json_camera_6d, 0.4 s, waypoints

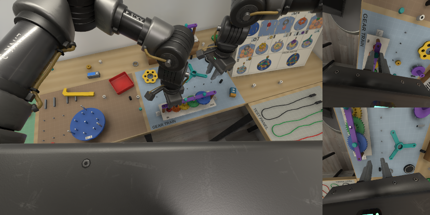R 215 -143 625, 0 42 91, -44 -82 38, 25. L 35 -19 609, 1 43 90, -29 -87 41, 13. Base. Camera 628, 0 -42 -91
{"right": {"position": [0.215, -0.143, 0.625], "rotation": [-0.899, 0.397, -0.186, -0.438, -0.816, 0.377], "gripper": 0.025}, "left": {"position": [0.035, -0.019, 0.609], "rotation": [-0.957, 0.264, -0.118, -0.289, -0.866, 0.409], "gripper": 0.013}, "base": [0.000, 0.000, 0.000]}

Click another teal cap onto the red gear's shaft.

{"right": {"position": [0.215, -0.143, 0.624], "rotation": [-0.899, 0.397, -0.185, -0.438, -0.816, 0.377], "gripper": 0.025}, "left": {"position": [0.034, -0.021, 0.605], "rotation": [-0.957, 0.264, -0.120, -0.290, -0.866, 0.407], "gripper": 0.026}, "base": [0.000, 0.000, 0.000]}
